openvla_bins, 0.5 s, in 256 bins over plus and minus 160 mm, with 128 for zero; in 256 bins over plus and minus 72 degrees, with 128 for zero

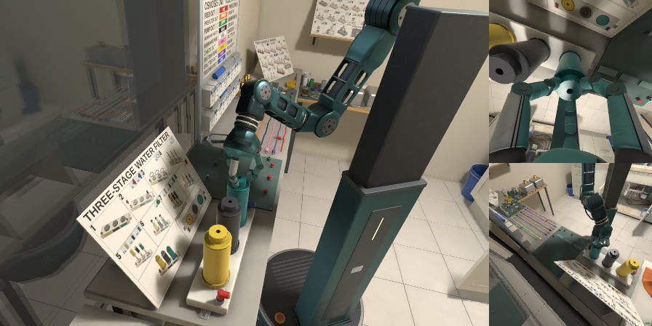R -14 42 823, -8 82 57, 39 -50 77, 33, tips 0 -25 152, 21 12 152, -22 13 151. Base. Camera 697, 9 -82 -56

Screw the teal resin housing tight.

128 128 128 125 154 146 32 128 129 127 126 127 125 127 128 129 128 128 128
